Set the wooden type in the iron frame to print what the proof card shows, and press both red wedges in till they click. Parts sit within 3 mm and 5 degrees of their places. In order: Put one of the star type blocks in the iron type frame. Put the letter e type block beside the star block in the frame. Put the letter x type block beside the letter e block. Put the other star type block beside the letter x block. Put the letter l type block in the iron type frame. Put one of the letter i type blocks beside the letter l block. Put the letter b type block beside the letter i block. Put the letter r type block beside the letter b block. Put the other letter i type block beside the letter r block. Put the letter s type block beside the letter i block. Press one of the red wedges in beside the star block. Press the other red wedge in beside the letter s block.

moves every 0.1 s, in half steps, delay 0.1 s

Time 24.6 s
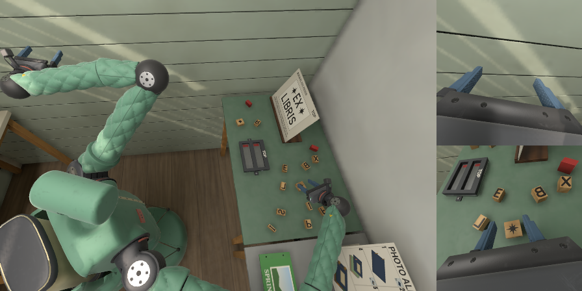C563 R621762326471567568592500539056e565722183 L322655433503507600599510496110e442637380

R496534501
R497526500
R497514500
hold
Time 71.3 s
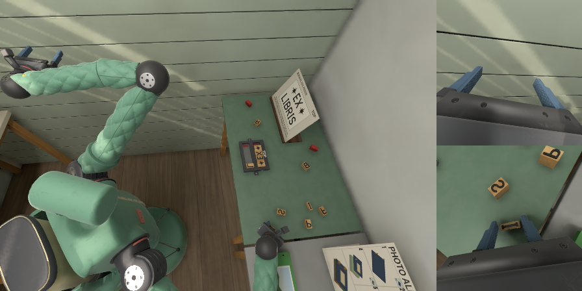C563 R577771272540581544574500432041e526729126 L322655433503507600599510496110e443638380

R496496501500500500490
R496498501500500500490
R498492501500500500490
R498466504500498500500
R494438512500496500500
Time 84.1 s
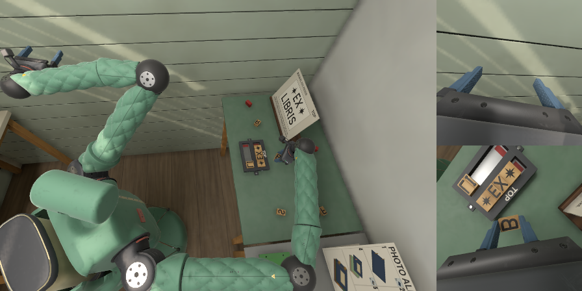C563 R587756360475595521552495585041e572705226 L322655433503507600599510496110e442637380

R443498507502540499500
R443496507502540499500
R443496507502540499500
R442498505502540499500
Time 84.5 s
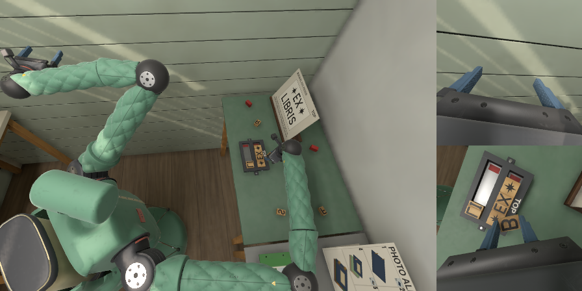C563 R575756362484594529577493564041e571701220 L322655433503507600599510496110e442637380

R442496505502540499500
R444496504500540500500e496478505
R445496506500540500500e495474511
R445496506500538497500
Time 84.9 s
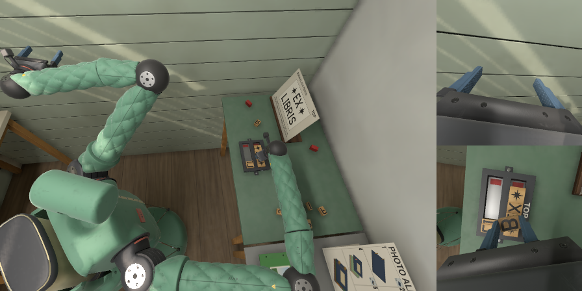C563 R563756363493594533592493539041e570696219 L322655433503507600599510496110e442637380

R444500504500538497500
R445508503500538497500
R456520505500530500500
R474534502500518500500
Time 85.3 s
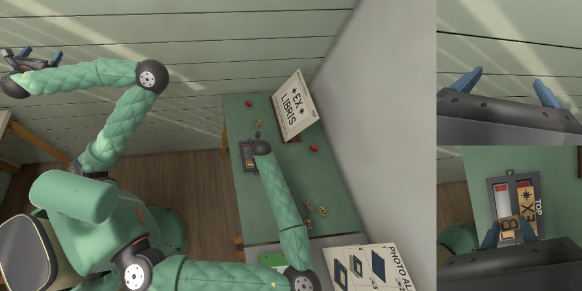C563 R553758364503594534599491514041e569692221 L322655433503507600599510496110e443637380

R490534500
hold
R497502500
hold
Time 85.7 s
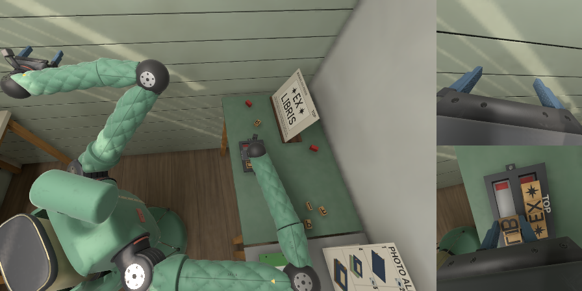C563 R552763364504594533599491511041e569694222 L323655433503507600599511496110e443637380

hold
R496508498e500500510
R498518497e502506509
R498518497
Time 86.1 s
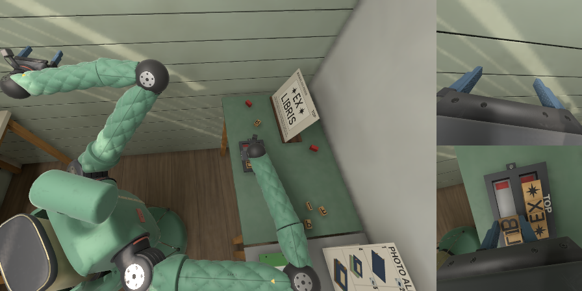C563 R552764364504594533599491512041e569693222 L322655433503507600599510496110e443637380

R499510498
R496504498
R494500499
R494502499499502506500
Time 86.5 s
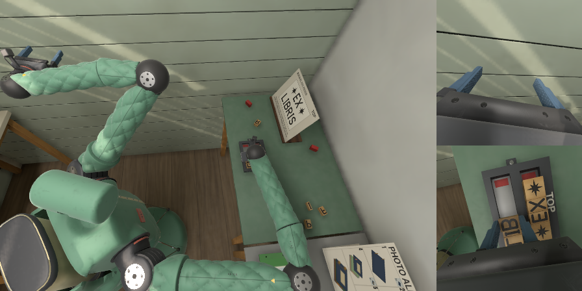C563 R552767363505594533599491512041e569695222 L322655433503507600599510496110e443637380

R497504500498500511500
R499508498498500514500
R498510497498500511500
R498508497
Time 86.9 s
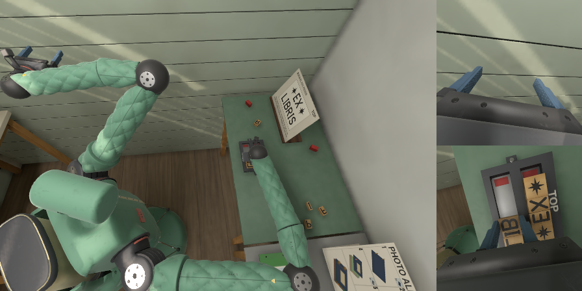C563 R552769363498595532599499511041e570697222 L322655433503507600599510496110e443637380

R496504498
hold
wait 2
R497498500500500500515
hold
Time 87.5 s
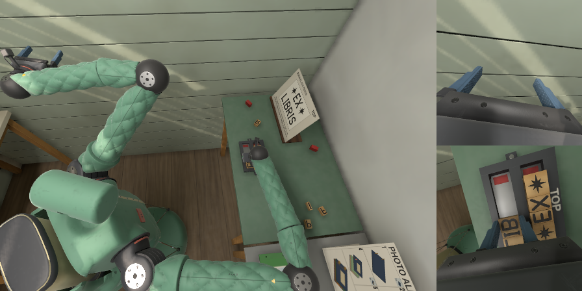C563 R552770363497595532599500511041e570698221 L322655433503507600599510496110e443637380

hold
hold
hold
hold
R497478502500502500500
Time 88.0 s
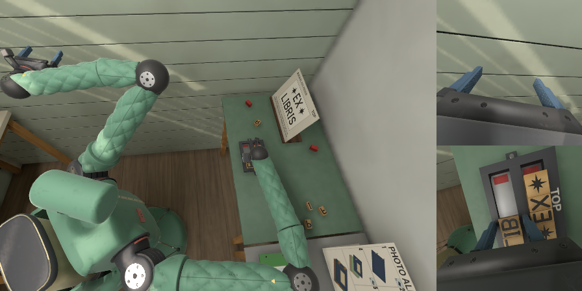C563 R552770363497595532599500511056e570698221 L322655433503507600599510496110e443637380

R498446504500504500500
R501430512503512500500
R505440526506526501500e494472522
R509464536507536500500
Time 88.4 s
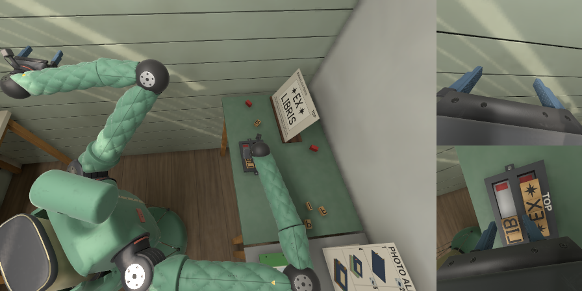C563 R552760365498594534600500505056e570695221 L322655432503507600599510496110e443637380

R510484540509540498500
R510494540509540498500
R510494540510540497500
R508494538509540496500
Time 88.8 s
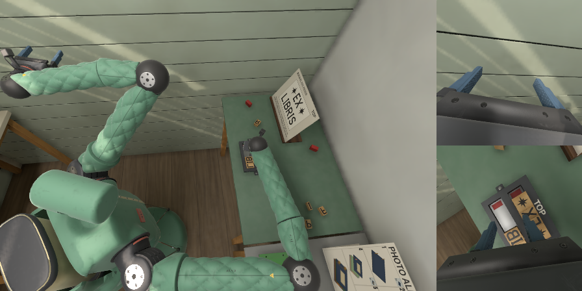C563 R555757373509592538597500476056e568690227 L322655433503507600599510496110e443637380

R510496537509540496500e495488551
R510498537509540496500e493486555
R510496537508540494500e493486558
R507496537508538494500e491488559
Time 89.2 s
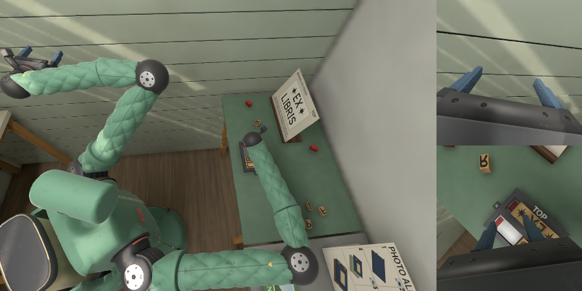C563 R558757381523589540586500449056e567687235 L322655433503507600599510496110e443637380

R507496537508538494500
R510496537507540492500
R510494537507540492500
R509496536507540492500
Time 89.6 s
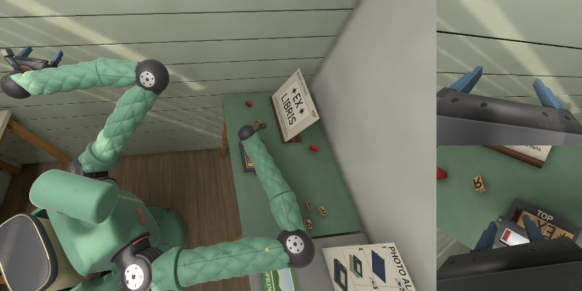C563 R560757389538586535568500427056e565683247 L322655433503507600599510496110e443637380

R508496534504538492500
R507496537504540492500
R507496537506540491500e474494583
R509496536505540489500
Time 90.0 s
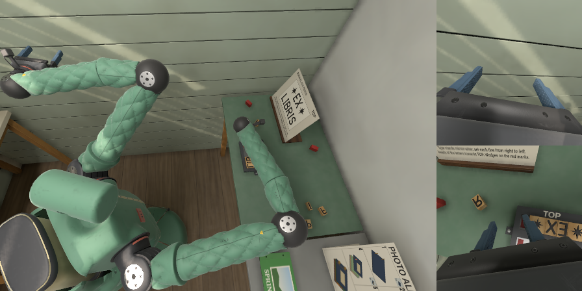C563 R562757397551582526545500411056e562682261 L322655433503507600599510496110e443637380

R508494534503540490500
R508496534503540490500
R508496534501538492500
R509496536500538490500
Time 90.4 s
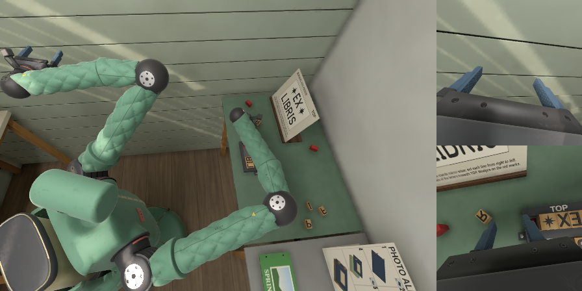C563 R564757405561578511518500402056e556680276 L322655433503507600599510496110e442637380

R509496536500540490500
R508498534500540490500
R506496535500540490500
R508494534499538488500e450526591
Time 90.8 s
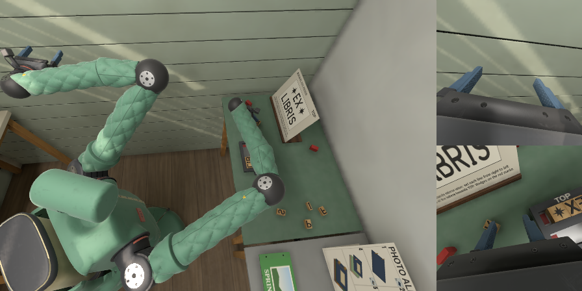C563 R566757412567574492489500401056e549682293 L322655433503507600599510496110e442637380

R508496534497540490500e444530593
R508496534498540491500
R506496535498540491500
R508498534496538491500
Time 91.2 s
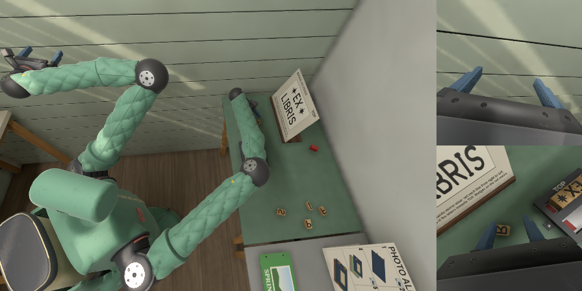C563 R568756420566569471460500408056e538686310 L322655433503507600599510496110e442636380

R506504532496536491500
R505516526497530492500
R502532513499518496500
R501532502499508498500
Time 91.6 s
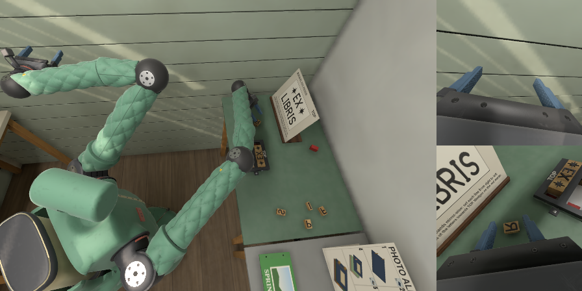C563 R570759427561565454440500420056e527696326 L322655433503507600599510496110e443636380

R502516496
hold
hold
hold
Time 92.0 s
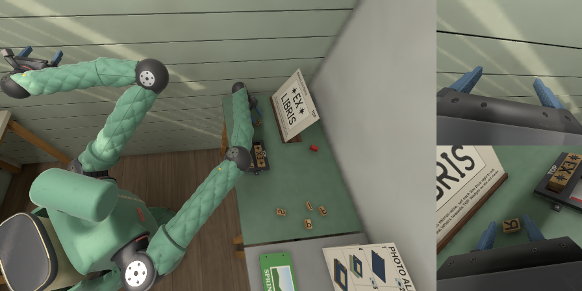C563 R570763427560565453438500421056e525700329 L322655433503507600599510496110e443636379

hold
hold
R502498496
R504498495
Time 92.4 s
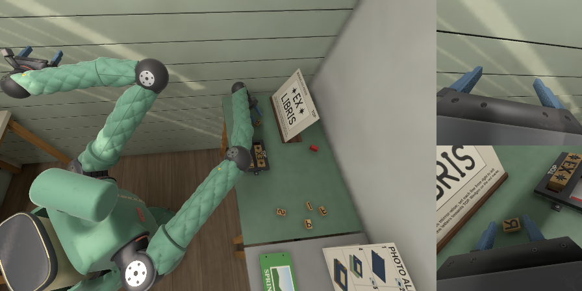C563 R570763428560564453438500421056e525700329 L322655433503507600599510496110e442636380

hold
hold
hold
R506514491
R513530483502498499500
